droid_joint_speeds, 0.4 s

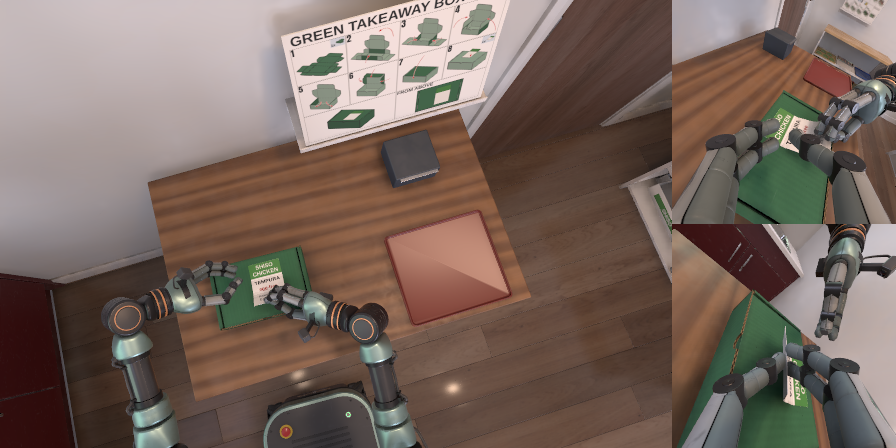R joints 10 -2 96 59 -71 -31, 572 -32 108, 44 83 -35, 62 0 79, 0, tips 0 -5 145, 12 9 146, -12 6 146. L joints 37 0 71 55 -90 41, 640 42 146, 17 -83 -54, -89 -37 28, 9, tips 0 14 146, 12 -13 147, -12 -13 147. Torso joints 753. Base. Camera 494 -162 1147, 20 -5 -98, -25 -97 0

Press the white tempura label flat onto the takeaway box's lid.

[0.00, 0.00, 0.00, 0.00, 0.00, 0.00, 1.00, 0.000, 0.000, 0.000, 0.000, 0.000, 0.000, 0.000, 0.000, 0.000, -0.01, -0.21, -0.16, -0.20, 0.16, -0.09, 0.93, 0.000, 0.000, 0.000, 0.000, 0.000, 0.000, 0.000, 0.000, 0.000, 0.000, 0.000, 0.000, 0.000]
